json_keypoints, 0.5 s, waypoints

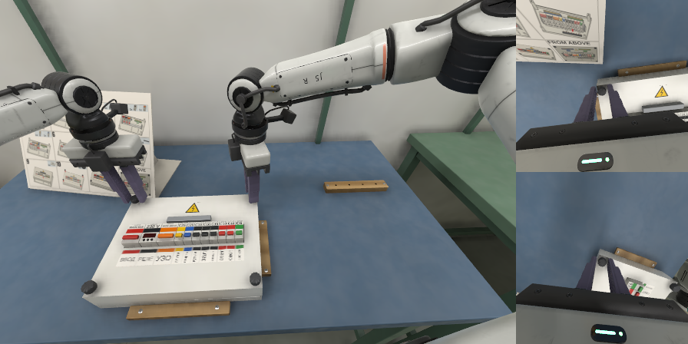R 496 -119 84, 0 0 -100, -100 5 0, 27. L 573 165 84, 0 0 -100, -25 -97 0, 27. Base. Camera 150 -25 474, 71 -23 -67, -30 -95 0
{"right": {"points": [496.2, -119.3, 204.3, 519.7, -120.3, 84.3, 472.6, -118.0, 84.3]}, "left": {"points": [573.3, 164.8, 203.5, 567.5, 142.2, 83.5, 579.2, 188.1, 83.6]}, "base": [0.0, 0.0, 0.000]}

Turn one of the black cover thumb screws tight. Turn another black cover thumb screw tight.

{"right": {"points": [496.5, -119.0, 204.2, 507.5, -98.1, 84.2, 485.0, -140.1, 84.2]}, "left": {"points": [573.1, 165.3, 204.3, 591.5, 150.4, 84.3, 554.7, 180.2, 84.4]}, "base": [0.0, 0.1, 0.001]}
